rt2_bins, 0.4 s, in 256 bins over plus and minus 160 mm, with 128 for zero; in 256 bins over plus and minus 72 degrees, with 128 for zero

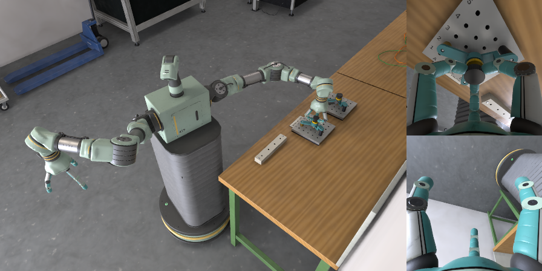R 164 -587 351, 0 0 -100, 0 100 0, 142, tips 0 -82 147, 71 41 147, -71 41 147. L 347 682 85, 0 0 -100, 100 1 0, 27, tips 0 22 131, 18 -10 132, -18 -10 132. Base. Camera 1069 -431 1264, -62 32 -72, 54 84 -8

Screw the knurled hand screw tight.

0 128 128 128 128 128 128 0 128 128 128 128 128 128 128 128 128 127 128 128 128 128 38 233 128 128 128 128 128 128 128 128 128 128 128 128
